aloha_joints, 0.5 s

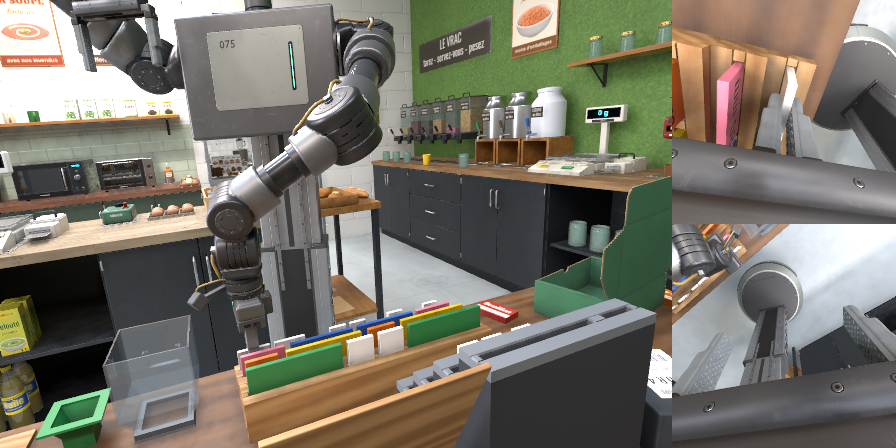R joints 138 35 -91 138 -76 45 -161, 332 -199 598, 0 0 -100, 0 -100 0, 110. L joints 63 -7 -117 71 -60 -18 102, 401 -19 53, 0 0 -100, -93 -38 0, 7. Torso joints 931. Base. Camera 1046 184 447, -97 -4 -23, -2 100 -8
[1.101, -0.127, -2.037, 1.237, -1.043, -0.314, 1.776, 0.06, 2.401, 0.606, -1.583, 2.403, -1.321, 0.791, -2.813, 1.00, 0.931, 0.000, 0.000, 0.000]

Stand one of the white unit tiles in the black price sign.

[1.204, -0.089, -1.967, 1.427, -1.160, -0.311, 1.910, 0.00, 2.404, 0.606, -1.583, 2.400, -1.323, 0.796, -2.816, 1.00, 0.930, 0.000, 0.000, 0.000]
